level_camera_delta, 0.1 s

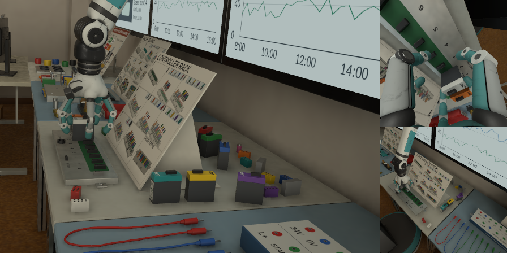R -252 314 1189, -4 99 13, -36 -13 93, 93, tips 0 -53 147, 51 -16 147, 34 43 147, -33 44 147, -51 -17 147. Base. Camera 1160, 2 24 97, 100 -9 0

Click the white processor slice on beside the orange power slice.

R502502496501500500488t500497500i503499500m458492487r541492487l498500500 B500500500
